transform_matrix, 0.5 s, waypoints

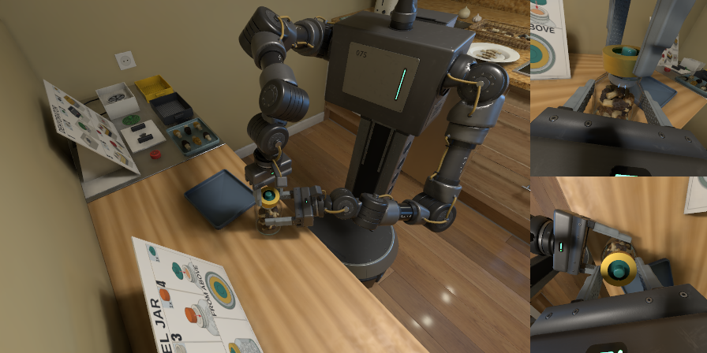R 599 -23 1001, 1 -1 -100, 97 -25 1, 57. L 596 -26 938, 68 -73 -11, -73 -68 0, 80. Base. Camera 964 339 1585, -50 -51 -70, -69 72 -4
right matrix: 0.247 0.969 0.011 0.599 0.969 -0.247 -0.006 -0.023 -0.003 0.012 -1.000 1.001; gripper: 0.057
left matrix: 0.069 -0.732 0.678 0.596 -0.080 -0.682 -0.727 -0.026 0.994 -0.004 -0.106 0.938; gripper: 0.080
base: 0.000 0.000 0.000

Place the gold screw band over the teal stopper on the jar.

right matrix: 0.248 0.969 0.003 0.600 0.969 -0.248 -0.001 -0.026 0.000 0.003 -1.000 1.000; gripper: 0.048
left matrix: 0.081 -0.729 0.679 0.598 -0.087 -0.684 -0.724 -0.026 0.993 -0.001 -0.119 0.935; gripper: 0.070
base: 0.000 0.000 -0.001
